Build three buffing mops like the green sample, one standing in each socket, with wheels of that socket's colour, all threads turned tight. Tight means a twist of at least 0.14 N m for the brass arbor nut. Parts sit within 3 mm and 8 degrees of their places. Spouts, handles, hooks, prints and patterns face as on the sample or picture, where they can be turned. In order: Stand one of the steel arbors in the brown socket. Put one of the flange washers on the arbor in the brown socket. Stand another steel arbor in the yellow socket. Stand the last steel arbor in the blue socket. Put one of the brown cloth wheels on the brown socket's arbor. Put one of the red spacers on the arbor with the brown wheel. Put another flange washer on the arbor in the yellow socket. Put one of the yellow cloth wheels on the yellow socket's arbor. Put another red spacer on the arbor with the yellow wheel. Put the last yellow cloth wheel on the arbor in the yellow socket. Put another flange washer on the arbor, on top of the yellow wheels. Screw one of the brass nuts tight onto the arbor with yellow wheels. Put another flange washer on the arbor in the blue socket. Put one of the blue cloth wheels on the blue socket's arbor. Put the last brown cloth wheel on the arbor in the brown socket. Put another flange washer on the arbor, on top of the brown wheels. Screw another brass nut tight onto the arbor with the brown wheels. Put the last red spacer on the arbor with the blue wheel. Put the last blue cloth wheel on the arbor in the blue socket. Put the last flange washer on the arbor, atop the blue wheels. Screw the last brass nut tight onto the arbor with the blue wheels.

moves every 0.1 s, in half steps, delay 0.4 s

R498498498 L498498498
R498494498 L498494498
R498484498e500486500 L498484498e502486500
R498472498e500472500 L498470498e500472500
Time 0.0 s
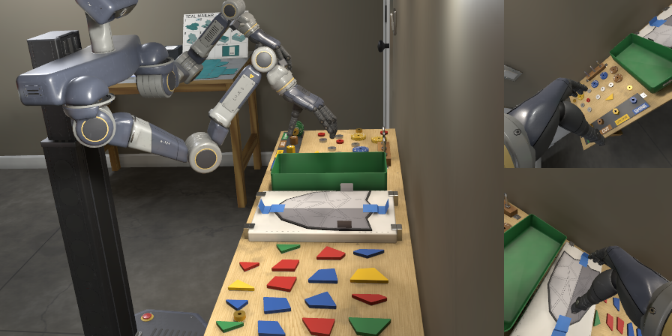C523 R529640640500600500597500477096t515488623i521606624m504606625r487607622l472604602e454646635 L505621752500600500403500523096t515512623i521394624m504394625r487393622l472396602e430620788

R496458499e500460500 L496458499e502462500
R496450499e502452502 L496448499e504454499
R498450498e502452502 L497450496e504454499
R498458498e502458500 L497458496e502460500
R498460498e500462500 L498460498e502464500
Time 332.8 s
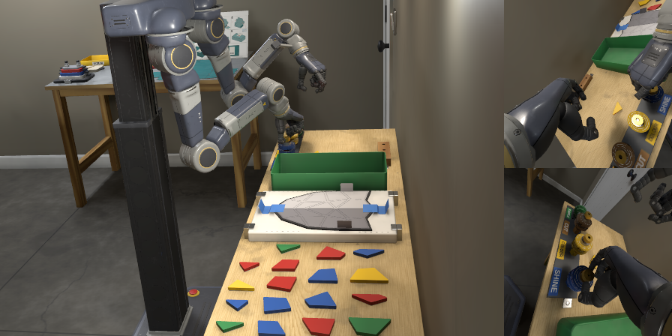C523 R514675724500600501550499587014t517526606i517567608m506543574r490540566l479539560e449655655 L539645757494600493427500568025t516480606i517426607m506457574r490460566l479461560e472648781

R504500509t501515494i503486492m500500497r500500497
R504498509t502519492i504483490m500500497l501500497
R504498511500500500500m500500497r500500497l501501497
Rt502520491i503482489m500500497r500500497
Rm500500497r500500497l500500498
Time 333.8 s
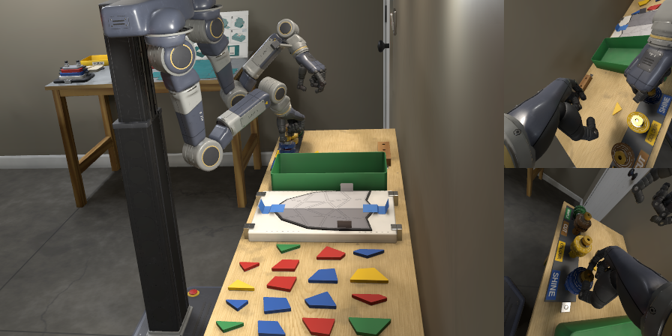C523 R516676726500600500550500587009t518529606i520562608m507544568r490540561l479540555e451655657 L538645756494600494427500568025t516480606i517426607m506457574r490460566l479461560e472648781

R507500507500538500500m500501498r499501498
R507500507500540500500
R507500507500540500500
R509500506500534498500
R509500506500522498500i504481488r500502499l500501499
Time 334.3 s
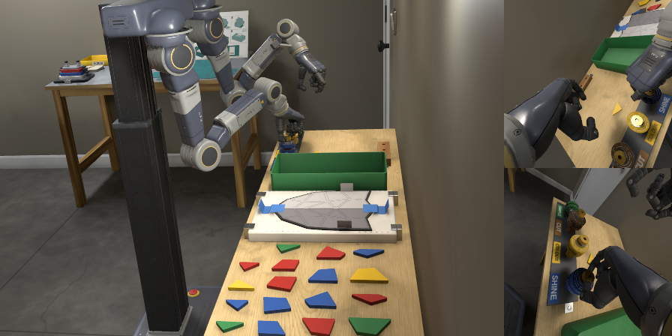C523 R516676727500600500563500578009t516529606i518562608m507544564r491541557l479541552e450655657 L538644756494600494427500568025t516480606i517426607m506457574r490460566l479461560e472648781

hold
R507500507
hold
R507500507500506500500
R507500507500520500500
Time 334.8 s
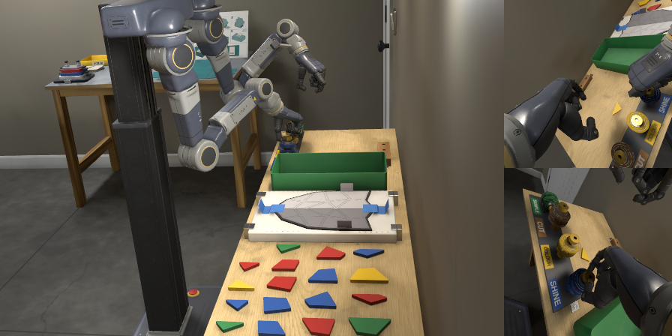C523 R516675727500600501581499559010t513529606i518562608m507545563r490543556l478542551e449655657 L538644756494600494427500568025t516480606i517426607m506457574r490460566l479461560e472648781

R507500507498530500500
R507500507498520500500
R507500507500508500500
hold
hold
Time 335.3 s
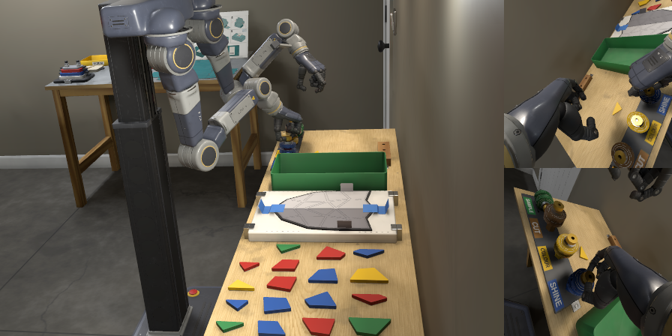C523 R516675727500600501586500551009t512529606i519562608m507545563r490543555l478542550e449655657 L538644756494600494427500568025t516480606i517426607m506457574r490460566l479461560e472648781

R500500502500500500500
hold
hold
hold
R498500500500500500500
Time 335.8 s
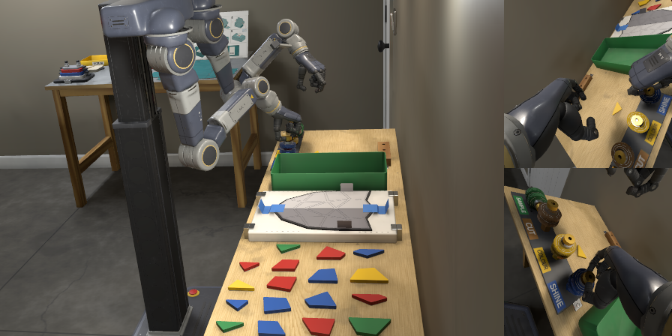C523 R516675727500600501589500546009t511529606i519562609m507545563r490543555l478542550e449655657 L538644756494600494427500568025t516481606i517426607m506457574r490460566l479461560e472648781

hold
hold
R500500502
R498500500500500500500
hold
hold
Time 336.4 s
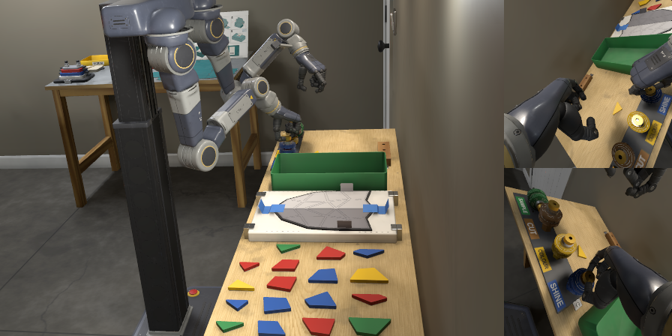C523 R515675726500600501588499548009t512529606i519562609m507545563r490543555l478542550e448655656 L539645756494600493427500568025t516480606i517426607m506457574r490460566l479461560e472648781

hold
R500500502t507519491i503482488
R505500505498498500500t503509496i501490495
R510502510498490500500t499500500i500500501
R510502510498484500500t500498500i500502500
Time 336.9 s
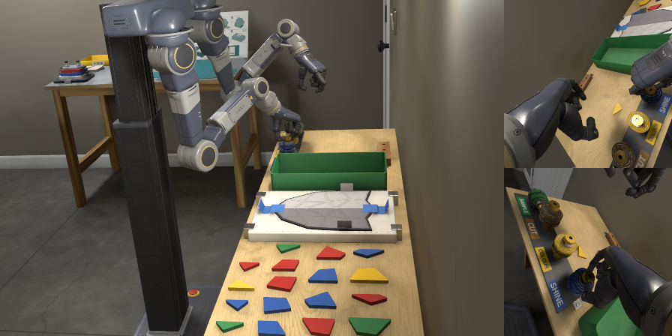C523 R515675726501600501588499548010t513529607i518562609m507545563r490543555l478542550e448655656 L539645756494600493427500568025t516480606i517426607m506457574r490460566l479461560e472648781

R507502505500482500500t501497500i500504500
R502502498500482500500t501497500i500505499
R494500491500484500500t502496499i499507499m500499503r500498502l500499502
R487498486t504496500m500500506r500499504l500499503
R485498484500498500500t505497499i499503500m500500506r500498507l501498506
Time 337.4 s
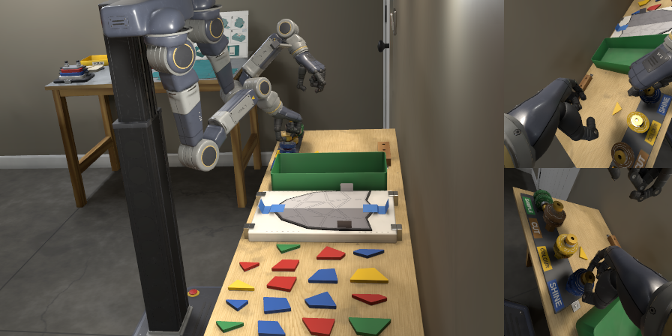C523 R516675727500600500584499554012t511527607i518562609m507545563r490543555l478542550e449655657 L538644756494600494427500568025t516480606i517426607m506457574r490460566l479461560e472648781

R488498488t503500500i499500500m500500506l501499503
Rt501503500m500500505r500499503
Rt500503500m500499504r500500502l500500502
Rr500500502
Rr500500502
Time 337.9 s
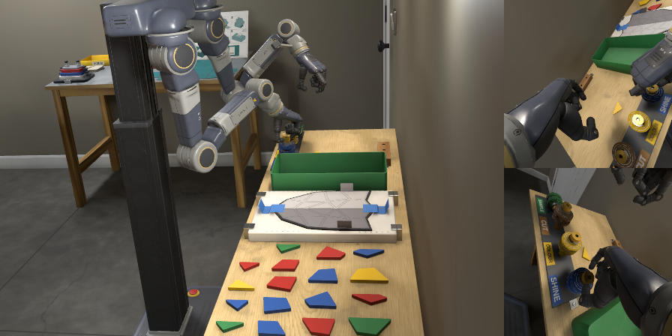C523 R515675725500600500578500563021t515521607i518570608m507544568r490542559l478541554e447656655 L539645757494600493427500568025t516480606i517426607m506457574r490460566l479461560e472648781

Rm500500501r500500502l500500502
R498490498t499491501i499509500
R498478498t498486509i498517512
R497460496t499483515i499517516r500499501
R499444492t499487514l501499501
